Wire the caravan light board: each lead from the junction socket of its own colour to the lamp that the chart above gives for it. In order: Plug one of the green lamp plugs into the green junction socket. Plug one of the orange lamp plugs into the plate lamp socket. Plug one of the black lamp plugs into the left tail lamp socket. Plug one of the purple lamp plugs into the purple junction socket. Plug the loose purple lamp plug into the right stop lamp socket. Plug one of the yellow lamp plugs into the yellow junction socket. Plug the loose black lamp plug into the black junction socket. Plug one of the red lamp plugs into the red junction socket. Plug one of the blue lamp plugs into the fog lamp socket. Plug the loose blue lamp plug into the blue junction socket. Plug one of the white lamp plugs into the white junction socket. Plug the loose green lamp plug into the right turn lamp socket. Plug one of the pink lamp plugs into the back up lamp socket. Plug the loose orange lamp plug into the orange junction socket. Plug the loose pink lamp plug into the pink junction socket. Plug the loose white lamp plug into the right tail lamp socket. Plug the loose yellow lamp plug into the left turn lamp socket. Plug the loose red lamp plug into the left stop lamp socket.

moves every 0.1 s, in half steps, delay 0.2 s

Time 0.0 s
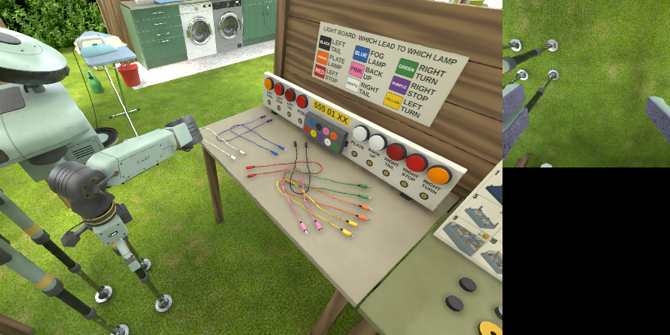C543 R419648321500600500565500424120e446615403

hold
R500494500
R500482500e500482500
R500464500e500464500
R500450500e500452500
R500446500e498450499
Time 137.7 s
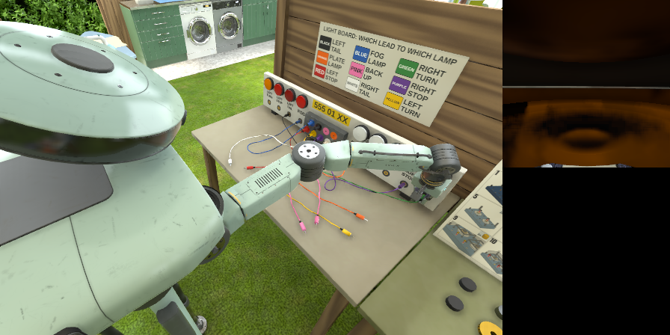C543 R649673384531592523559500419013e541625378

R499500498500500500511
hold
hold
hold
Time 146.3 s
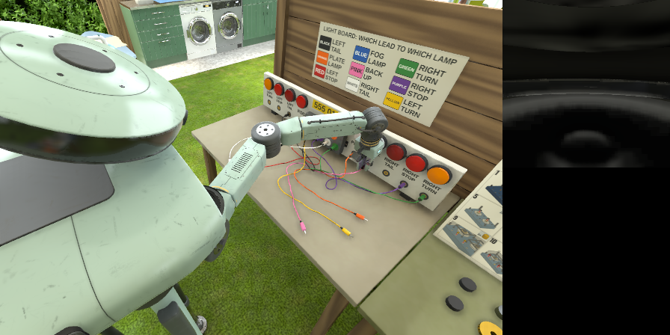C543 R614673427522596516560500420013e511625405

R510492506509500487500
R512494507508500490500
R513496509
R516496512
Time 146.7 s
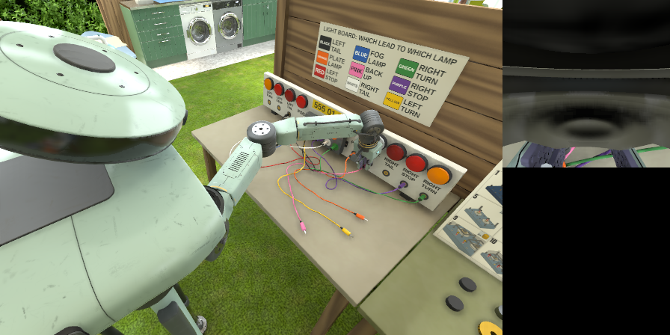C543 R615673428530593522560500420013e507625407

R516496512
R515498511
hold
R513498509e507492494
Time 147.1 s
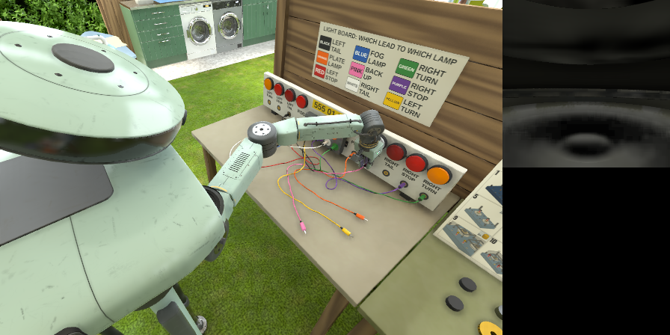C543 R616673429530593523560500420013e508625407

hold
hold
hold
R503500503
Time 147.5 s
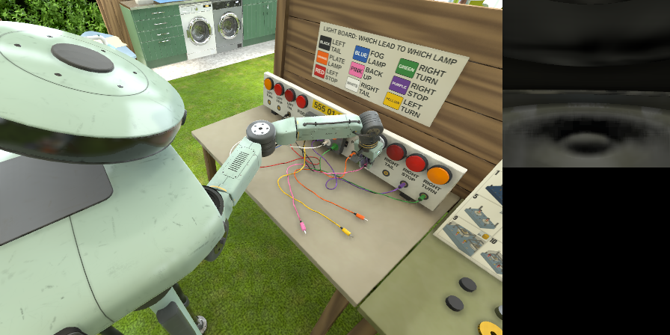C543 R617673429532592524560500420013e508625407

R498500499500502500500
R495500497
R497500497500500500511
hold
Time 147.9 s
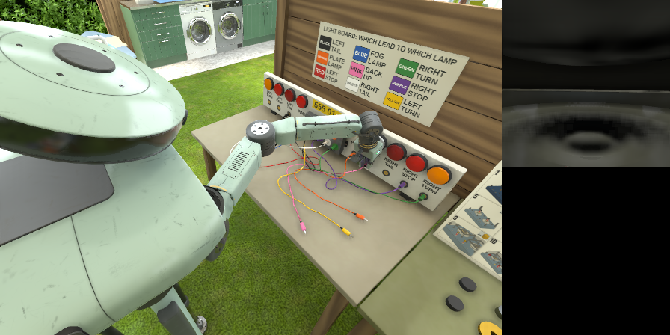C543 R617673429533591524560499420013e507625407

hold
hold
hold
hold
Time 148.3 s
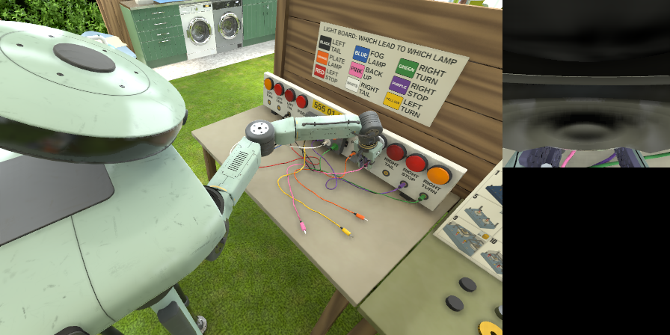C543 R617673429533591524560499420020e506625407

R495486497
R487470489500502500500
R466456474499512502500
R449456455500528506500e450474515
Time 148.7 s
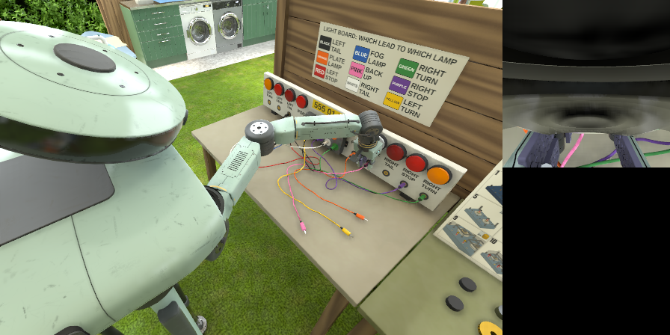C543 R616671429533591524560500420024e506624408

R447472433501548510500e448482516
R455490413499566513500e458494513
R463502406500574515500
R470504407502578516500
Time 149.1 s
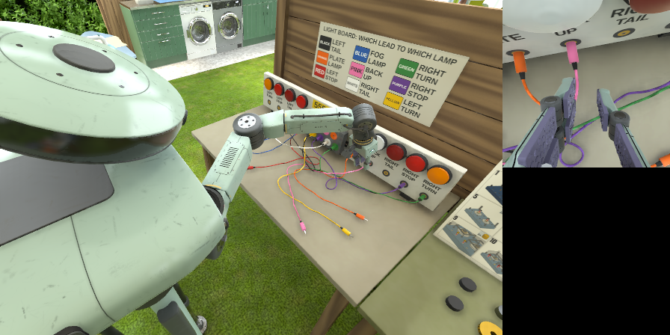C543 R606664418534593516538502407024e497620410

R473504404504580515500
R475504403505580513500e508502498
R475508405507576511500
R475514403507572511500
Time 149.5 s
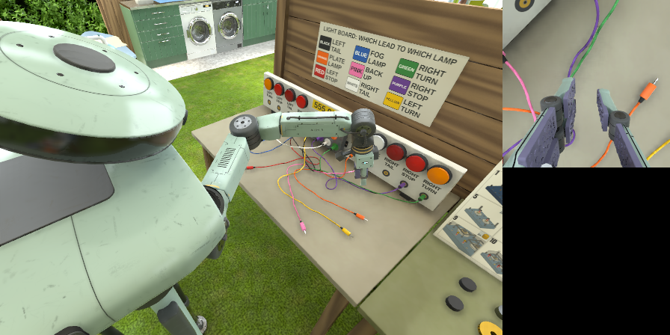C543 R600664398528596501484506402024e494622412

R479524419506554509500
R483532434506540507500
R489532459503522503500e504510501
R494526479e499508502
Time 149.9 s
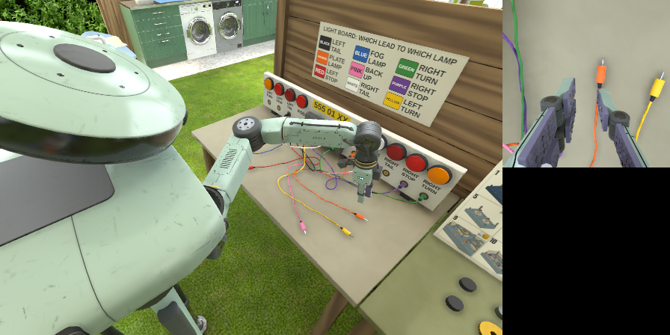C543 R595668380521598495441509419024e497623411

R498514494e500502500
hold
hold
hold
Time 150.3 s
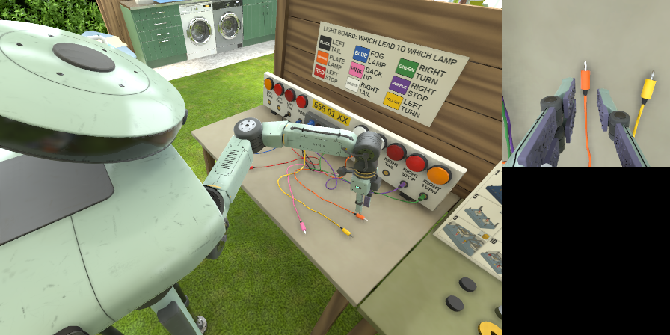C543 R594672376520598495436509423024e498625411

R501518502
R503538503
R503550503
R505550503
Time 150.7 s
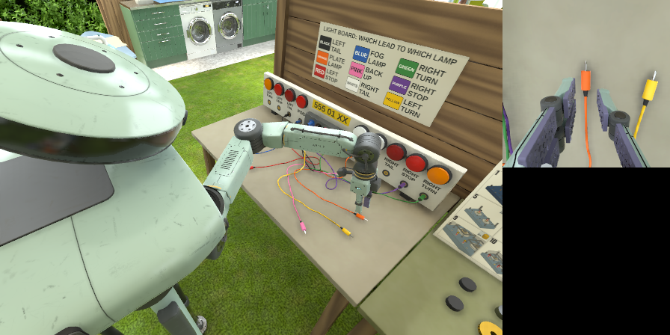C543 R594675376520598495436509423024e498625411

R503544503
R502532501e497514503
R501516502e498500501
R501508502
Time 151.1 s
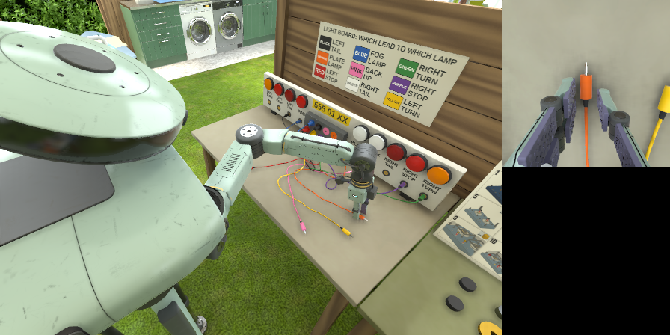C543 R595684377520598494436509423024e498631412

hold
hold
R500504500500500500476
hold
